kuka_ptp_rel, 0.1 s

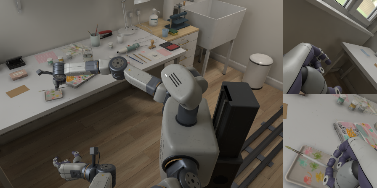R joints 102 33 -117 42 -104 67 -92, 767 -460 46, 19 7 -98, 34 -94 0, 0, tips 18 37 106, 19 52 108, 6 44 68, -10 41 60, -22 40 55. L joints 121 41 -136 139 -2 -66 -163, 520 67 111, 52 -79 -32, -85 -53 -5, 34, tips 15 -13 124, 15 -80 125, 6 -44 75, -10 -40 66, -22 -39 60. Torso joints 455. Base. Camera 179 624 886, 5 -79 -61, -100 -7 1

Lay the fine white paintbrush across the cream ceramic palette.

R: PTP_REL {A1 -0.55, A2 -0.07, A3 -0.13, A4 -0.02, A5 -0.30, A6 -0.95, A7 -0.38}
R: GRIP(0.1)
R: SET_thumb({thumb_x 1.0, thumb_y 1.1, thumb_z -1.0})
R: SET_index({index_x 0.0, index_y -0.9, index_z 0.0})
R: SET_middle({middle_x 0.0, middle_y 1.0, middle_z -1.2})
R: SET_little({little_x 0.8, little_y 0.0, little_z -1.1})
L: PTP_REL {A1 0.03, A2 0.10, A3 -0.04, A4 0.09, A5 -0.07, A6 -0.02, A7 0.00}
